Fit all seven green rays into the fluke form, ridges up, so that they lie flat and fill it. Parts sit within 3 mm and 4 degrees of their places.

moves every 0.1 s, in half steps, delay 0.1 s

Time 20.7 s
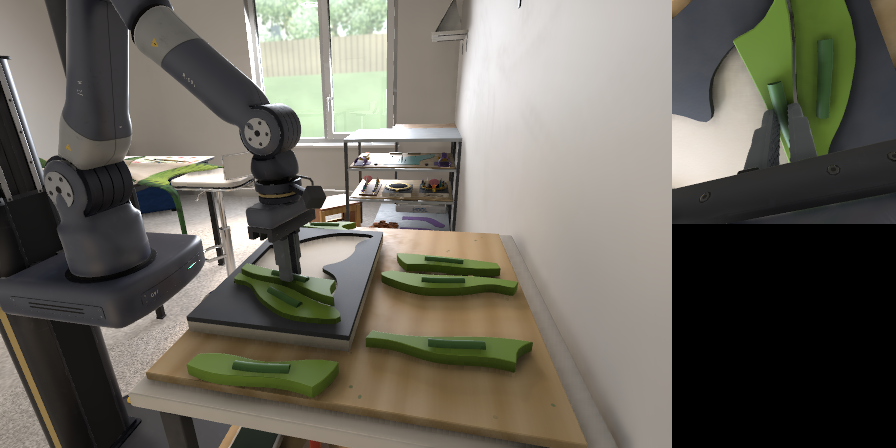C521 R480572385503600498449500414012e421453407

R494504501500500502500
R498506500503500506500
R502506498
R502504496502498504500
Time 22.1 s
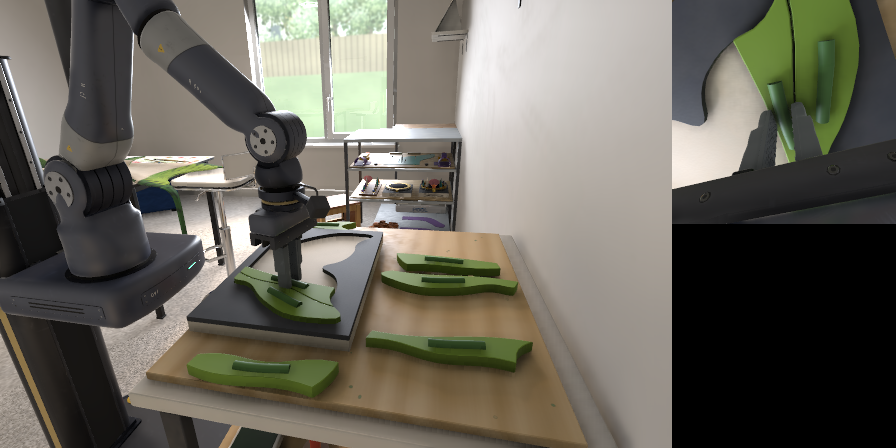C521 R479574385499600500450500413018e424455406

R506468503
R532462515
R559468526500496500500
R580480533500494500500
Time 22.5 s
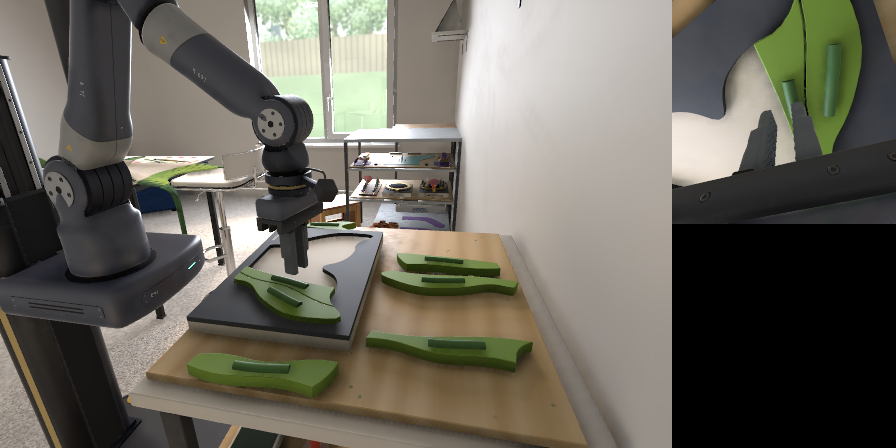C521 R484568387500600500450500413018e423454407

R591494538502492500500
R593500540502490500500
R595502540500490500500
R593502540500490498500
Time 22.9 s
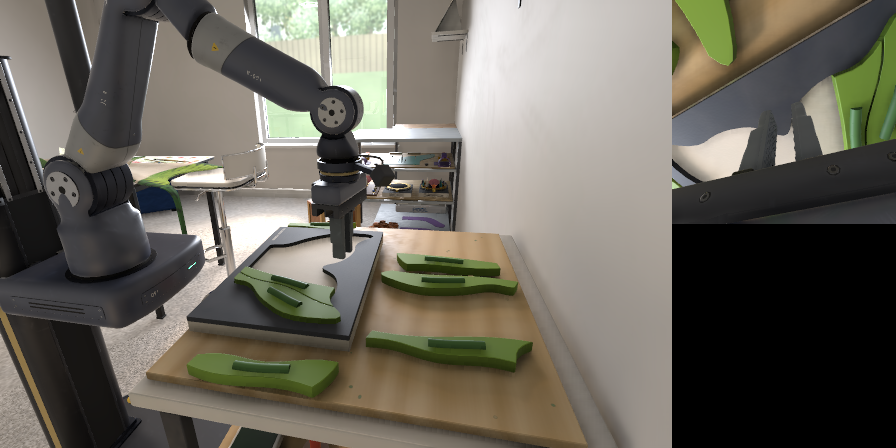C521 R504567395499600500456500410018e434460409

R593504542500490498500
R593502540500490498500
R593502538500490500500
R584502535502492500500
